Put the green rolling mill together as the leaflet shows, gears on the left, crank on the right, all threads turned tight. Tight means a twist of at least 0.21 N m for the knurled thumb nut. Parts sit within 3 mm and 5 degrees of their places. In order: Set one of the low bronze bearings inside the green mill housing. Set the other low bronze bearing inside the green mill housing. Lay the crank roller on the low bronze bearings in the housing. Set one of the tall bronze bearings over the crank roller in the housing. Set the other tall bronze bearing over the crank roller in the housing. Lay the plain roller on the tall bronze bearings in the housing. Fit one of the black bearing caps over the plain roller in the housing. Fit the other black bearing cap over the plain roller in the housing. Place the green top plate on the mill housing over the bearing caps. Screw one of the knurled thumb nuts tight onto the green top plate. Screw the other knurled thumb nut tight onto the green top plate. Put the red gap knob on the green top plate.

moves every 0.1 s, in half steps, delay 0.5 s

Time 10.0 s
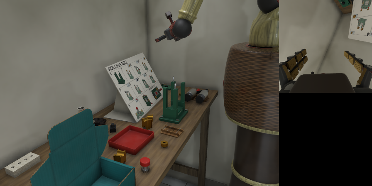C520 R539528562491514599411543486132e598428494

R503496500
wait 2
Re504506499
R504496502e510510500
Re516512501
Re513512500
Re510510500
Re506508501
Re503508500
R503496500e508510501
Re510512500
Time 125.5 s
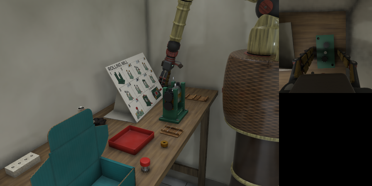C520 R537619619477597512545500589089e581458574

hold
hold
hold
hold
hold
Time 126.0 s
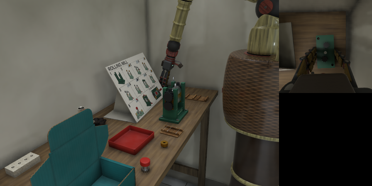C520 R537618619477597512545500589067e581457574

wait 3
R501464494502498503500
R501432494505496506500
R501404494510490513500
R504396485512486516500
R503396480514484519500
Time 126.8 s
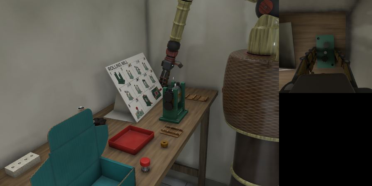C520 R537618619477597512545500589067e581457574

R499398476516480518500e545450444
R498400467516478515500
R495398456518476514500e538442437
R495398444520472513500e536440435
R496404431520470510500
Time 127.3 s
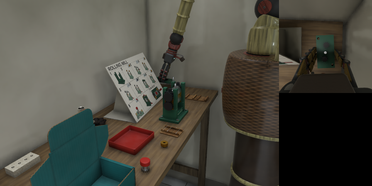C520 R537600617467593516538497593067e593444561

R496410421519468506500
R497420410517468502500
R496428405514466499500
R496438401513466498500
R493446398512464496500
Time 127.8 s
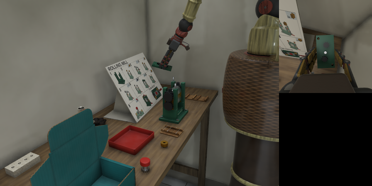C520 R536575606451584522518485597067e606428541

R495456394509464496500
R497462390508462494500
R498470387508462494500
R498476387508462494500e514480459
R498482387504464492500
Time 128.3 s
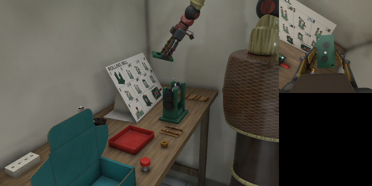C520 R535557582445582518489471595067e616416521

R499488386500464487500
R498496387498464484500
R496502391494464482500
R498506394493466480500
R501512394492468479500
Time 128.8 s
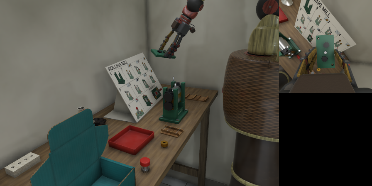C520 R534551552446584507456465583067e621408509

R502518396492472476500e434502492
R504524402491474474500
R502532416492478476500
R502540436493482480500
R501540464496488488500
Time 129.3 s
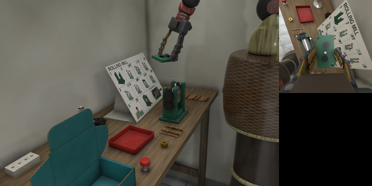C520 R533552523462592490428477565067e609400507

R505532486497494492500
R506514498
hold
hold
hold
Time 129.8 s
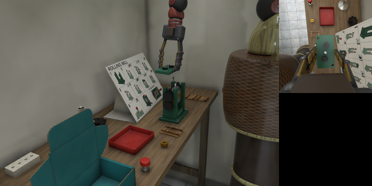C520 R532562500486597479413498550067e591404505

hold
hold
R501494504
R502494506
hold
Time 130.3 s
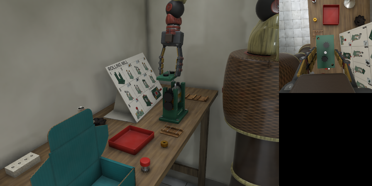C520 R533566500488597478413500549067e588406505

hold
hold
R514494509
R526494518
R531496522
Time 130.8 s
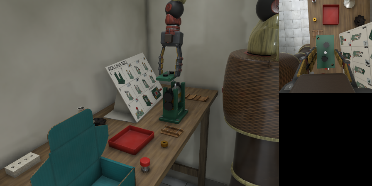C520 R532566500488597478413500549067e588406506

R530500520500498500500
R526506515
R518510511
R509508506
R505506504
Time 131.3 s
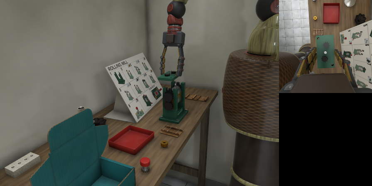C520 R536567503488597478413500549067e590406507

R504504502
R504502502
R504502502
R504504502
R503502500
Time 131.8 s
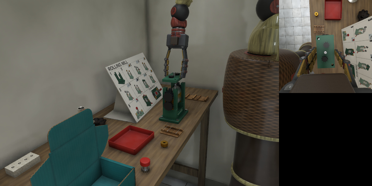C520 R539570505488597478412500548067e588408509

hold
hold
R503504500
R503516500
R504518502
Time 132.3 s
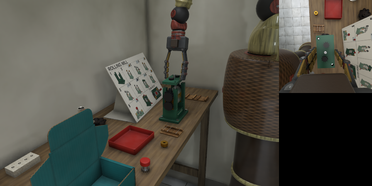C520 R539573505488597478412500548067e586410510

R504512502
R504502502
hold
hold
R503500500500500500514
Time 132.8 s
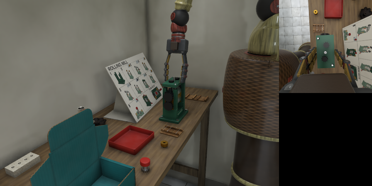C520 R539577505489597478412500548067e584412510

hold
hold
hold
hold
hold
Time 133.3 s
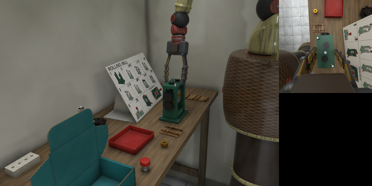C520 R539578505488597478412500548067e583413511

R504492499
R504468499
R503442500501500502471
R501434494505502504500
R498442484510508507500
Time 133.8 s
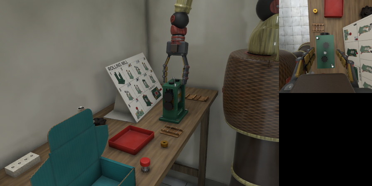C520 R539578505488597478412500548081e583413511

R489458456518516514500
R480476430521524522500
R475494414516532525500
R476506411509536526500
R476514408497538522500
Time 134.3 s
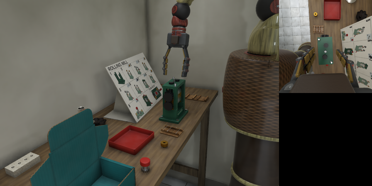C520 R539566504485597482414496550076e593404506

R478522404484540519500
R478530404477542512500e502556459
R475538404472542506500
R472546403468542501500
R475550406469542498500
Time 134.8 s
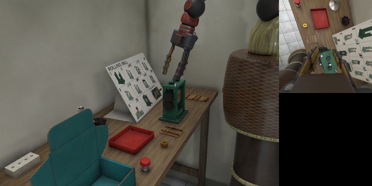C520 R532565481463593502435473571052e602406488

R483556418471540492500
R486560428476536485500
R488554444483530480500
R491540462490520483500
R496532478495514484500
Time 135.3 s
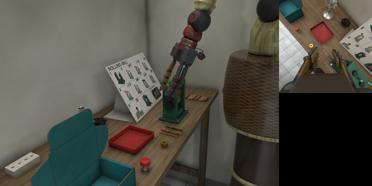C520 R525576456458591497470489595052e599421477

R500522487498510487500
R503516490497506490500
R503512490497504492500
R501512492498506494500
R498510491501506494500
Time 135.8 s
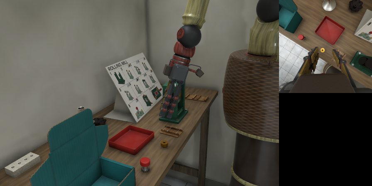C520 R521589442471596495494504600052e579427464

R498512491500504493500
R504518495500504493500
R503516500501506494500
R504510499502504493500
R506508498501502492500
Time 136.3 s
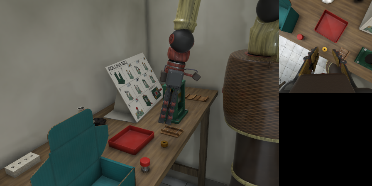C520 R520593439478597495500505600052e567427458

R506510498500502490500
R505512496500504490500
R504516495500504490500
R502524493502506486500
R502530493502508483500
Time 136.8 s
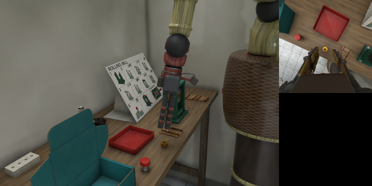C520 R520597438483599497504504600052e563430456

R504536495504508485500
R504532499503504490500
R504516502
R504502502
hold
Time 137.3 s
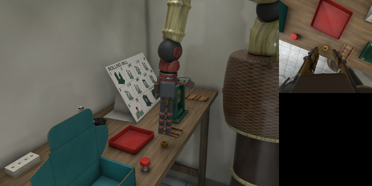C520 R520604437495600499509502600052e558437454

hold
hold
R498512501
R498526501500502500500
R500530500
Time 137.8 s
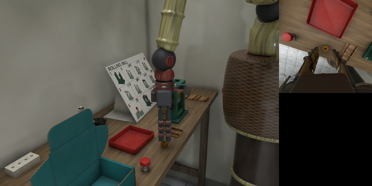C520 R521609437500600500511500599052e555441453

R501526502
R503520500
R503514500
hold
hold
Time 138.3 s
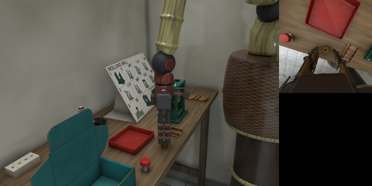C520 R520613437500600500512500599052e552446452

R503496500500500500463
hold
hold
hold
hold
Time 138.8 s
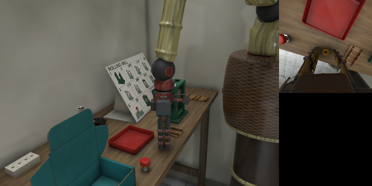C520 R520617437500600500512500599052e551449451

hold
hold
hold
hold
hold
hold
